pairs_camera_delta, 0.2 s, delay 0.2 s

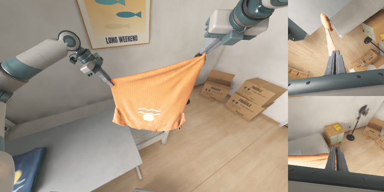R 256 -192 403, 8 0 100, 99 11 -8, 5. L -192 -73 570, 43 59 68, 2 -76 65, 3. Base. Camera 920, 0 -76 -65

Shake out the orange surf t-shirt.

R: position x=-21 y=+14 z=-9 rotation rx=-3.3 ry=-1.5 rz=+9.8 grip=-2 | L: position x=-8 y=-32 z=+46 rotation rx=+5.6 ry=+2.6 rz=+8.0 grip=-3 | base forward=+0 left=+0 turn_left=+0.0
